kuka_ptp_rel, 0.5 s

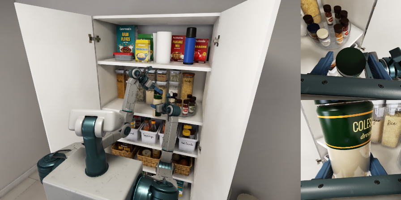R joints 57 -8 103 -143 87 -15, 712 -49 1476, 69 70 -17, 71 -70 0, 63. L joints 87 -18 73 -151 110 -13, 701 -63 1591, 47 -64 -60, -81 -59 0, 74. Torso joints 885. Camera -310 -302 1903, 90 26 -35, 29 -96 2

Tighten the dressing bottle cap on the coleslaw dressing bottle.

R: PTP_REL {A1 -0.68, A2 -3.13, A3 1.89, A4 -8.59, A5 0.23, A6 0.72}
R: GRIP(52.7)
L: PTP_REL {A1 -0.31, A2 -1.28, A3 1.18, A4 -4.47, A5 0.21, A6 2.04}
L: GRIP(33.7)
